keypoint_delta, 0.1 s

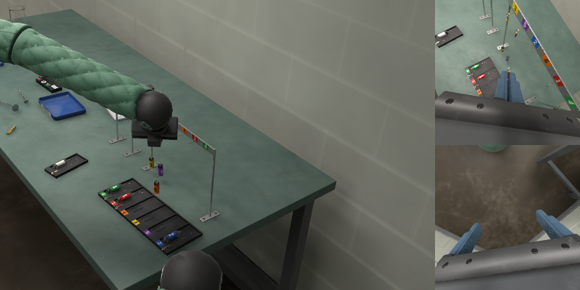R 3 785 544, 0 100 0, 1 0 100, 110. L -106 776 1220, -2 78 63, 100 0 3, 3. Camera 998, 4 54 84, 100 -7 0

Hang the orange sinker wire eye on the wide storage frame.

R500500501499499499499500499 L479519498575465511570465533
